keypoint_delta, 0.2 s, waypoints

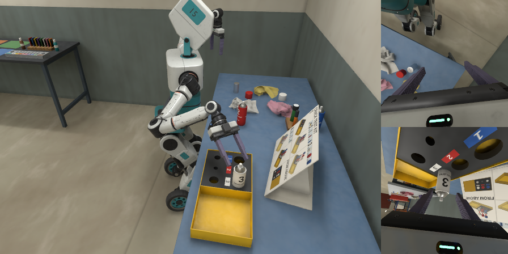R 186 739 819, 36 55 -76, 91 -1 42, 75. L 183 630 1915, 0 100 0, -42 0 91, 128. Base. Camera 888, -1 57 82, 100 1 0

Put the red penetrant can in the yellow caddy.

R509474517489519505510520524 L500500500 B500500500
